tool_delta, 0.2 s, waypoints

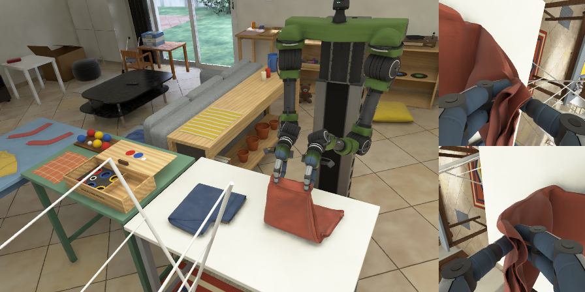R 160 853 1093, -28 75 -59, 32 66 68, 0, tips 0 -5 145, 12 10 148, -12 11 148. L 268 854 1029, -30 71 -63, -31 -70 -64, 0, tips 0 8 143, 12 -9 145, -12 -9 145. Base. Camera 1852, -5 52 85, 100 9 0

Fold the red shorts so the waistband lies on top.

R498522494502500500500t500531480i500473485m500474486 L502478492498500500499t500489495i500508497m500509496 B500500500
